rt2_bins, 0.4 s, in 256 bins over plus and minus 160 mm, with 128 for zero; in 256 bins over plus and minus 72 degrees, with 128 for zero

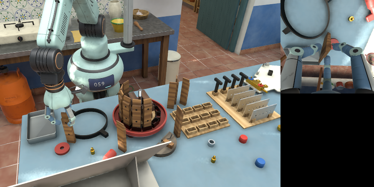R 469 -217 124, -4 3 -100, 87 -50 -5, 32, tips 0 -24 146, 21 12 146, -21 12 146. Base. Camera 1129 -180 687, -75 29 -59, 36 93 1

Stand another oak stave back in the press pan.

0 128 128 127 128 128 128 222 128 131 128 125 127 128 131 127 128 128 128 128
